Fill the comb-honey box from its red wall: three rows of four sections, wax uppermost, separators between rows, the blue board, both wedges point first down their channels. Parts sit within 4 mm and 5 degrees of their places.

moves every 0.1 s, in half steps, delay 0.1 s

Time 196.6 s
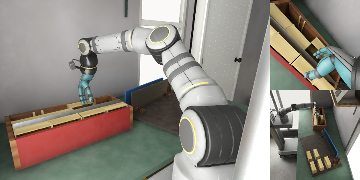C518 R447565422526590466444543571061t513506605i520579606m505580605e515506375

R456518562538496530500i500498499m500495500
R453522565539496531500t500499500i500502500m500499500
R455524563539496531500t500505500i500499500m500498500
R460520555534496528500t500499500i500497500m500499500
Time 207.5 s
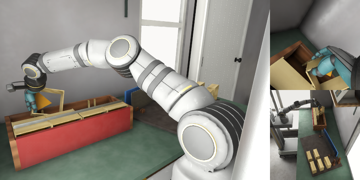C518 R396572410499600501437499578025t506523603i519560605m506561605e489513365

Rt507496502
hold
Rt510496502
hold
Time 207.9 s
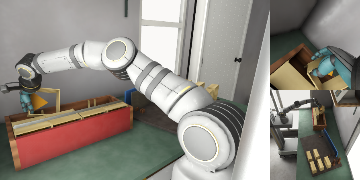C518 R394572408499600501437499577025t503523602i520559605m506562605e487515363

hold
Rt512500502i500498500m499495499
Rm499494499
Rt512501502
hold
R499504494
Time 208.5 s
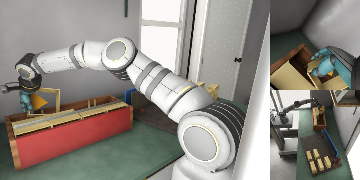C518 R394572407499600501437499577024t503524602i520557605m506562606e487515363

R499504497
R501502498
R502502501
R502502501
R502500504
R502500504
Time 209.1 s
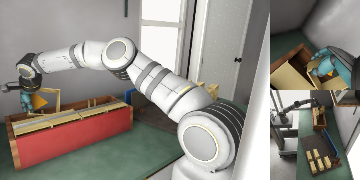C518 R394572408499600501437499577023t504524603i520557605m506562606e487515363

R502500504
hold
R502500501t508501500i500498499m499493498
hold
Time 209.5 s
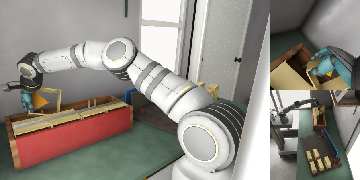C518 R394571409499600501437499578023t507524603i520557605m505562606e487515364

R501502498
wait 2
R500502500
R501500503
R501500506t505501501
